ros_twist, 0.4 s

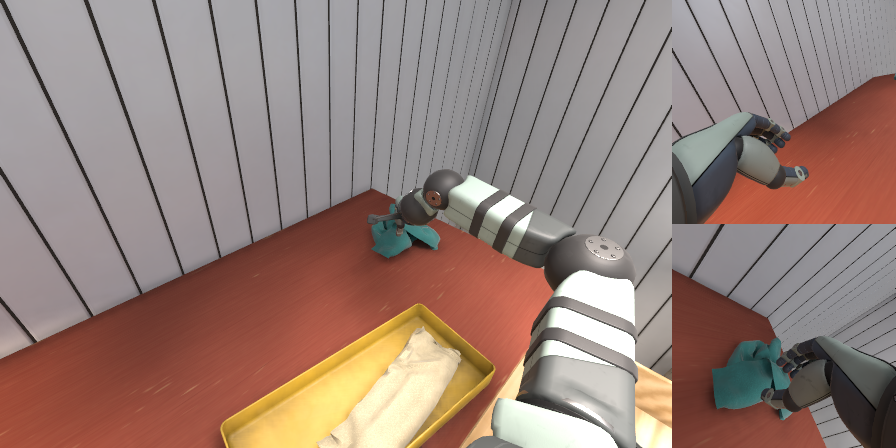R 507 -622 951, 22 -20 -96, 62 -73 29, 35, tips 12 15 104, 18 63 106, 3 63 105, -11 64 102. L 471 223 1003, 14 -63 -76, -89 26 -38, 40, tips 13 -13 104, 18 -66 105, 3 -66 106, -11 -66 102. Base. Head -42 34. Camera 119 -60 1403, 61 -56 -56, -67 -74 0

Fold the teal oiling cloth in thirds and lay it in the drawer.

right_twist: {linear: {x: 0.030, y: 0.031, z: -0.029}, angular: {x: -0.18, y: -0.03, z: -0.58}}
right_gripper: {position: 0.036}
right_thumb: {thumb_x: 0.000, thumb_y: 0.000, thumb_z: 0.000}
right_index: {index_x: 0.000, index_y: 0.000, index_z: 0.000}
right_middle: {middle_x: 0.000, middle_y: 0.000, middle_z: 0.000}
right_ring: {ring_x: 0.000, ring_y: 0.000, ring_z: 0.000}
left_twist: {linear: {x: 0.000, y: 0.001, z: 0.000}, angular: {x: 0.00, y: 0.00, z: 0.00}}
left_gripper: {position: 0.040}
left_thumb: {thumb_x: 0.000, thumb_y: 0.000, thumb_z: 0.000}
left_index: {index_x: 0.000, index_y: 0.000, index_z: 0.000}
left_middle: {middle_x: 0.000, middle_y: 0.000, middle_z: 0.000}
left_ring: {ring_x: 0.000, ring_y: 0.000, ring_z: 0.000}
cmd_vel: {linear: {x: 0.000, y: 0.000}, angular: {z: 0.000}}
head: {pan: 0.00, tilt: 0.00}
